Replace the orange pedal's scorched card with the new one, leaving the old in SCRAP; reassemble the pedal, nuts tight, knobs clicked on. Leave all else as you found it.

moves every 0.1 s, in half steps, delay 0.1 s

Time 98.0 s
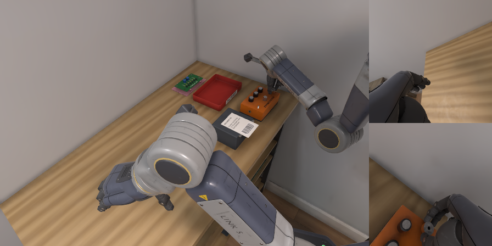C545 R579655446501600500555499584018t516532624i524564625m506564625r490540562l479539556e600629358 L469605303500600500596500472096t515512623i521394624m504394625r487393622l472396602e536614273

R502498500500406500500t499514495i499494498m499493497r500500497l500500498
R502498498502408500500t499515495i499493498m499491497r500500497l500500498
R504498500500410502500l500501498
R504498500500414502500
R504498500500416502500r500501499l500501499
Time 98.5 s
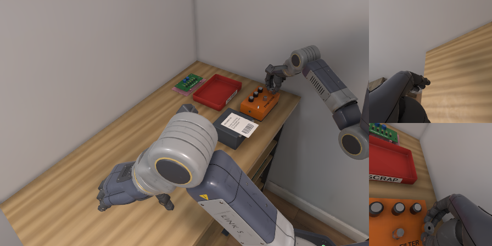C545 R579655446501600499470501595016t516532624i524563625m506564625r491540558l479540553e611629352 L470605303500600500596500472096t515512623i521394624m504394625r487393622l472396602e536614273

R502498500500414500500
R502498500500410500500
R502496500500428502500t498515495r499501499l500501499
R502496500500464502500t498512497i499495499m501493498
Rt498514495i499494498m500493497r500501499
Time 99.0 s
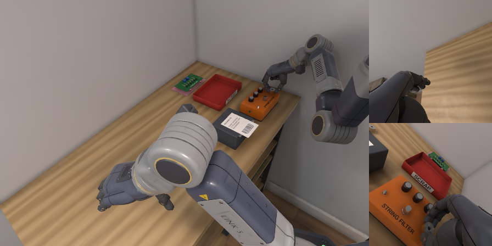C545 R579655446500600500415500552016t516532624i524563625m505563625r491540557l478541552e595628365 L469605303500600500596500472096t515512623i521394624m504394625r487393622l472396602e536614273

Rt498515495r500502499
Rt498512497i499496499m500494498
R500498500500504498500t499506499i500498500m500497499r499500500
R500498500500510498500t501500500i500499500m501500500r500499500
R502498498500530500500t500499500i500501500m500501500
